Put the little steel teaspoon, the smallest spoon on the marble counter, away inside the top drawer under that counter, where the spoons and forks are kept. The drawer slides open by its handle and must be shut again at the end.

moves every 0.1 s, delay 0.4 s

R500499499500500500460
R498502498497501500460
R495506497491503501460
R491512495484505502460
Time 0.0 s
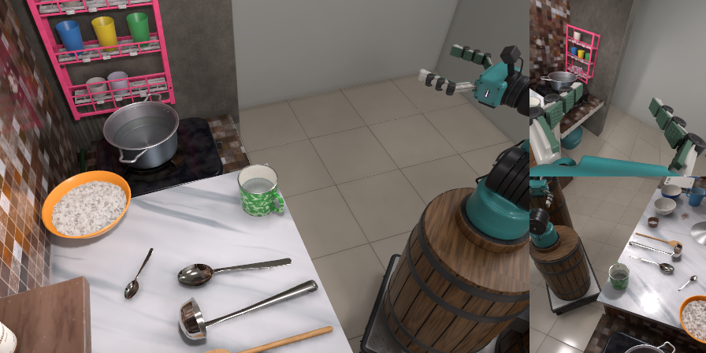C548 R591626444433507574574495567116

R488518493478507503460
R486522491474508504460
R485524490472509505460
R485525490472510507461
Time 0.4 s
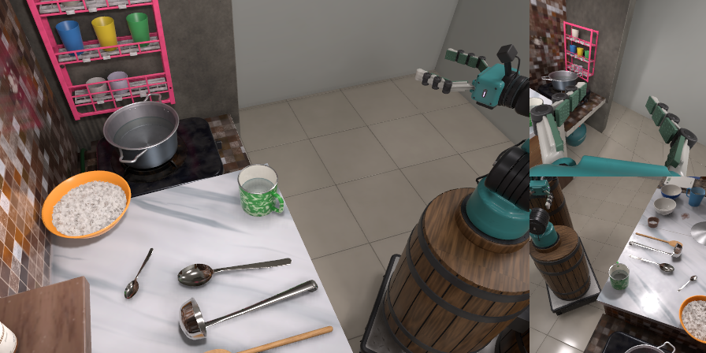C548 R588630443437518576578508563087

R485524490472511508500
R485525490472511508500
R485525490472511508500
R485525489472511509500
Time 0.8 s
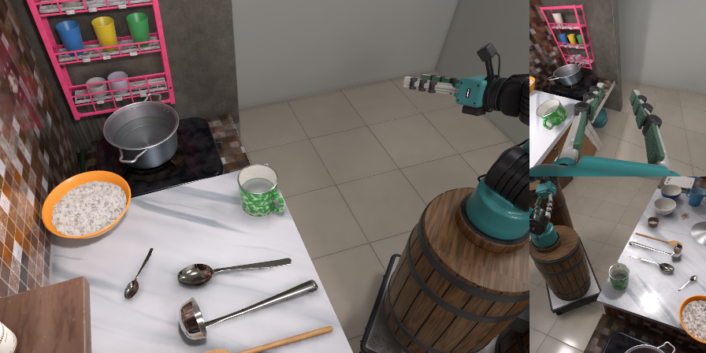C548 R583639440444539573582534545036

R485525488473511510500
R485525488473511510500
R486525487473512509500
R486525487473512509500
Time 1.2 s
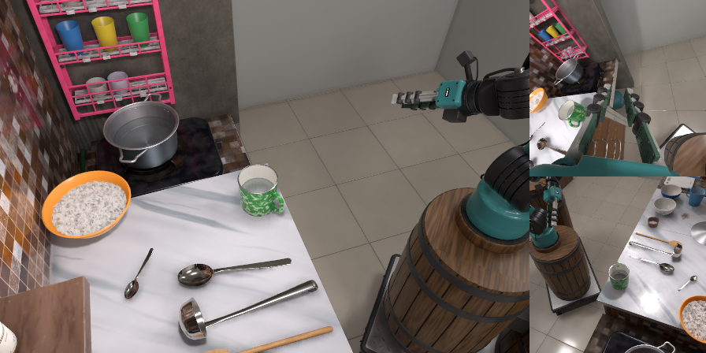C548 R576651436449560562581557512026

R486525486473513509500
R487524486473513508500
R486524485473513508500
R487524486474514507500
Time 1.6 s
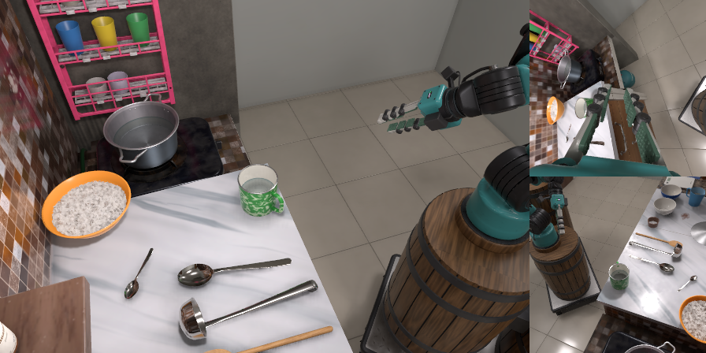C548 R569664431448574543568566468026

R487523487474515505500
R487523487474516504500
R487523487473516503500
R487524487473516501500
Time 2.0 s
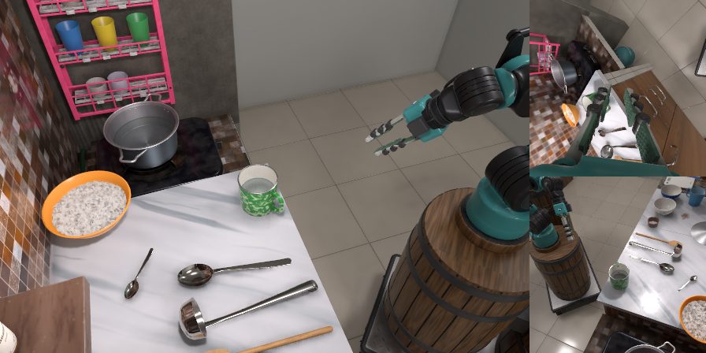C548 R563673425446580526553556436026

R487524487474516499500
R488525486474516497500
R488525486474516495500
R488524487474515493500
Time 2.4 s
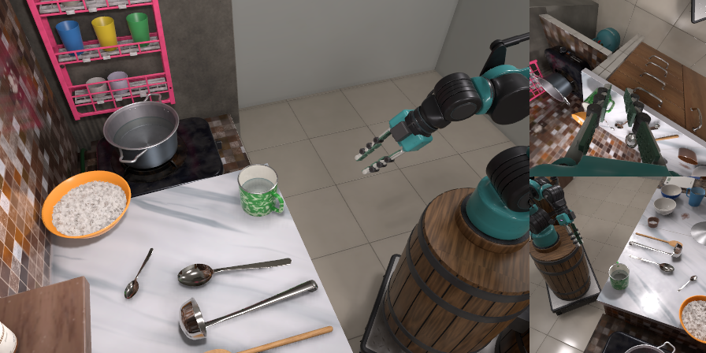C548 R556685419446584504529523407026

R489523486474515492500
R489522486475515491500
R489521485475514489500
R488520486475513488500
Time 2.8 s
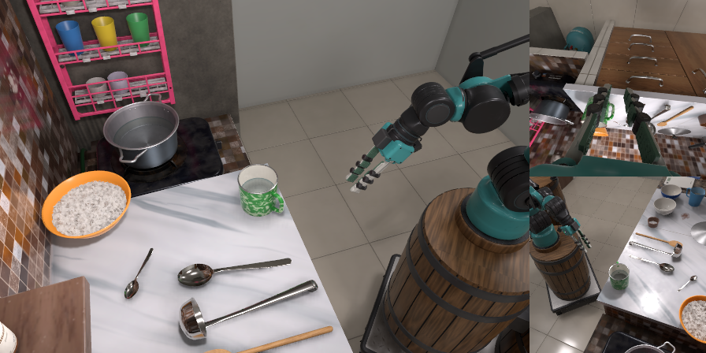C548 R551696414451585483506484401026

R488520487475513487500
R489519487476514486500
R489519488477514485500
R490519489478513483500
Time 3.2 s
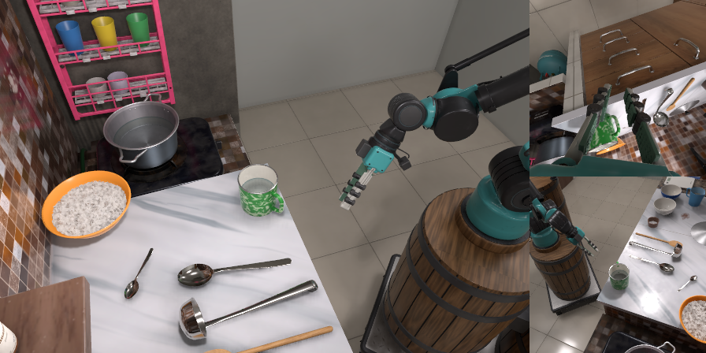C548 R546705408458582461481450416026

R490520490478512482500
R490520490479512482500
R491521490481511482500
R492521489484508483500
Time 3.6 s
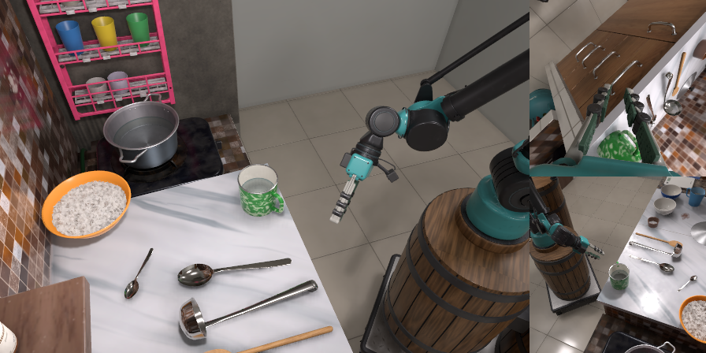C548 R541714403465574442453433443026

R493521488488506485500
R494518488492505490500
R495513489495503494500
R497507492
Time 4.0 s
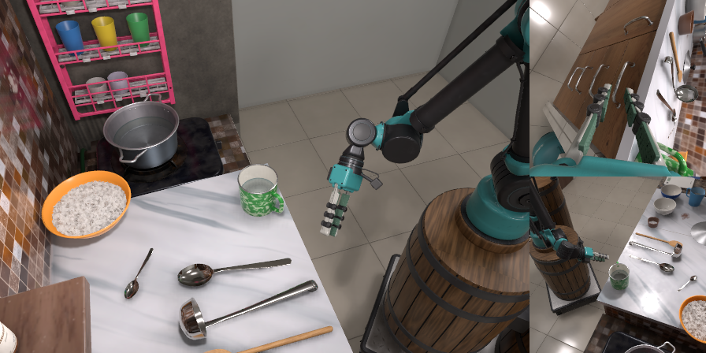C548 R537723398472564428429436470026

hold
hold
hold
hold
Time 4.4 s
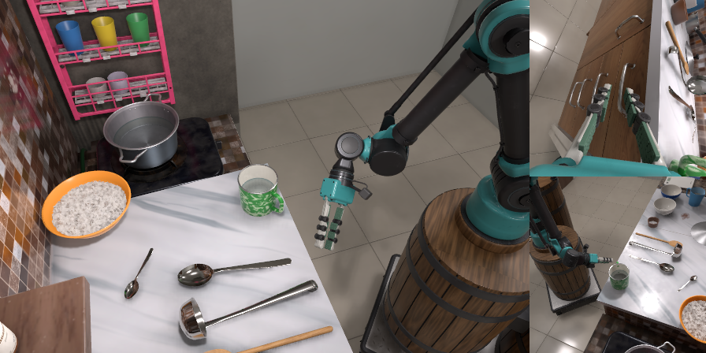C548 R535729394474561425423440477026

hold
R501498500
R501497500
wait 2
R500500499
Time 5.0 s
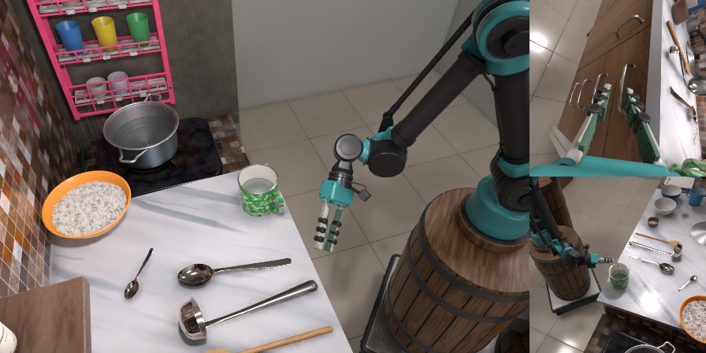C548 R535729394475561425424440477026

R496503495
R491506490
R486511483
R483516478
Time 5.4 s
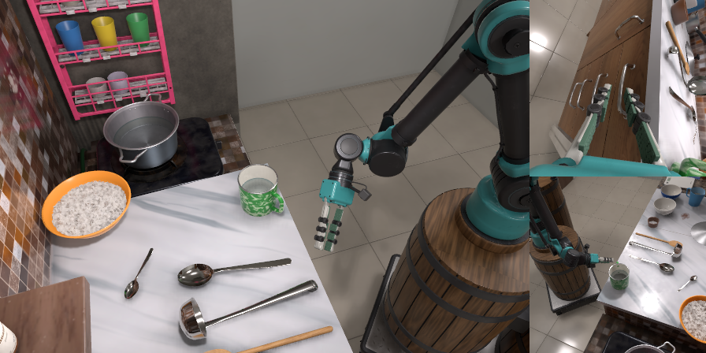C548 R535729394475561425424440477026

R484518476
R487517477
R491515480
R494512483
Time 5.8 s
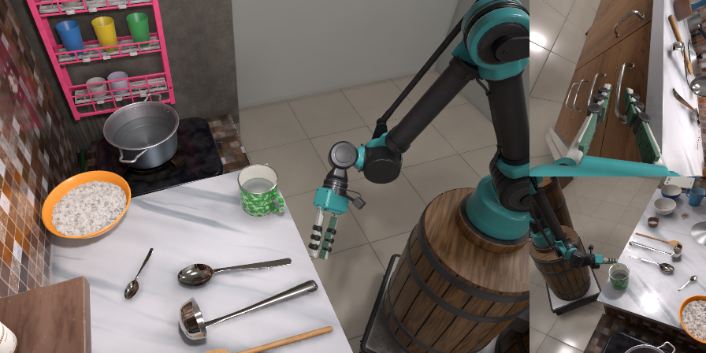C548 R528735386475561425424440477026

R496508487
R498506491
R499503496
hold
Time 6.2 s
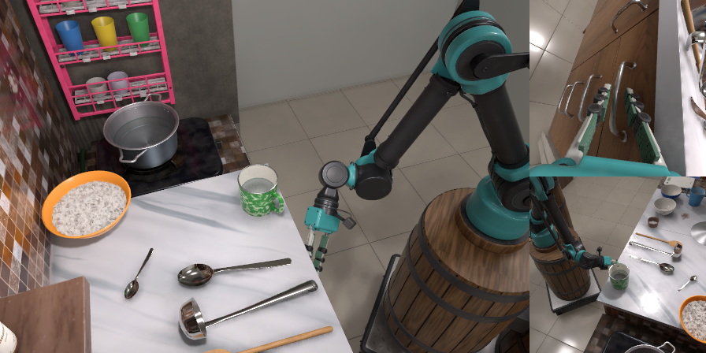C548 R524741378475561425424440477026

hold
R501498500500500500474
hold
hold
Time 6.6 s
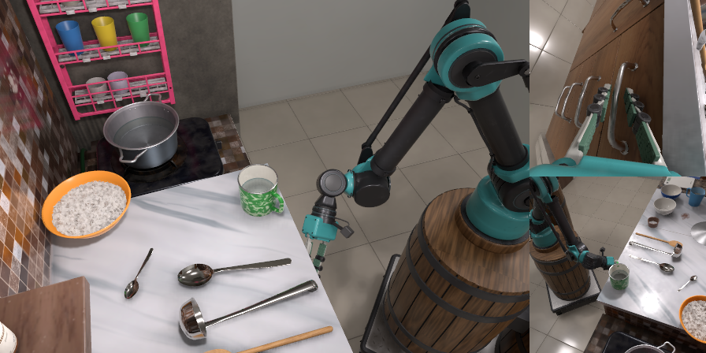C548 R523742376475561425424440477026

hold
hold
hold
hold
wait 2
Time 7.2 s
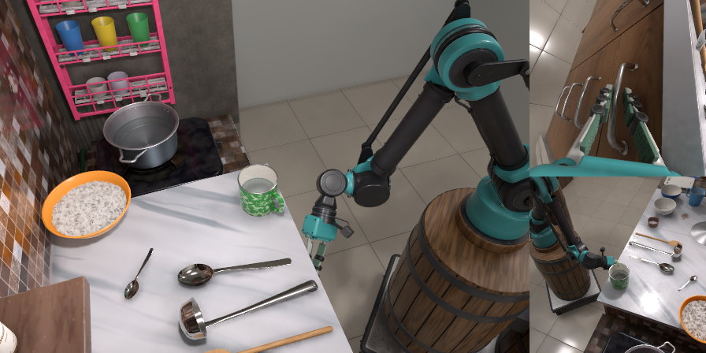C548 R524743376475562425423440476014

hold
R503495502500499500500
R509494504501499499500
R517493507502498497500
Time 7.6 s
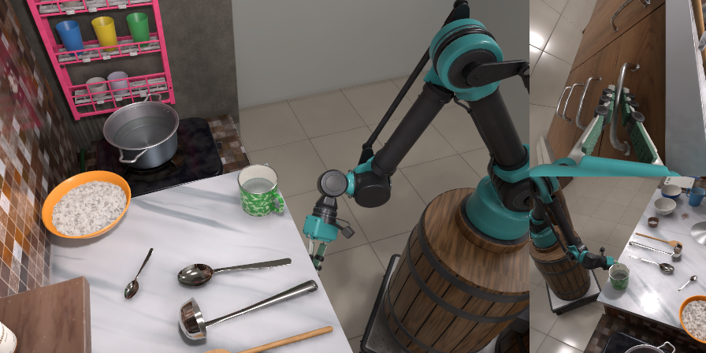C548 R524743376475561425423440477011

R525493509502498495500
R533493512502498493500
R537493513503498492500
R539493514504498490500
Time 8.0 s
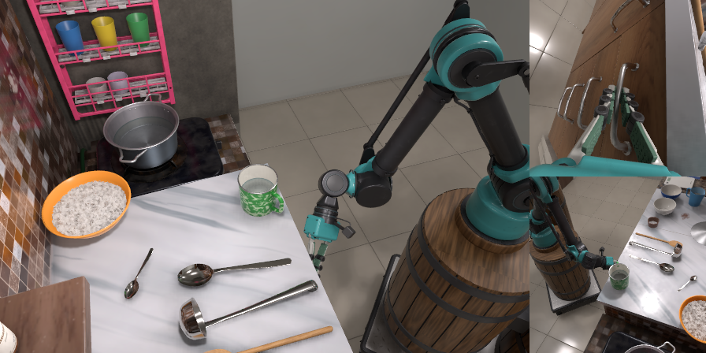C548 R527743377476563426421443478011

R541493514505498488500
R541493514505498487500
R539494513505498487500
R535489514504497488500
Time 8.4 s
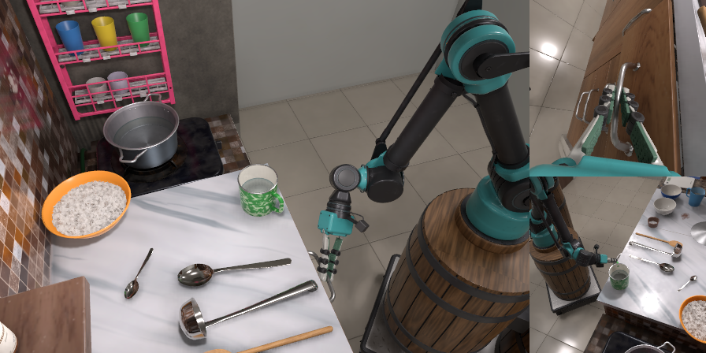C548 R540743381483567428415453476011

R531490513504497488500
R526490511503498489500
R522491509502499491500
R519492508502498493500
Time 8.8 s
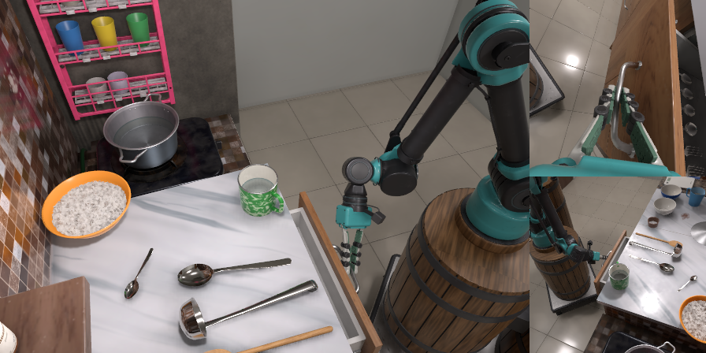C548 R556742386496573432408471474012

R516490508501497494500
R512490507501497495500
R509498503501497496515
hold
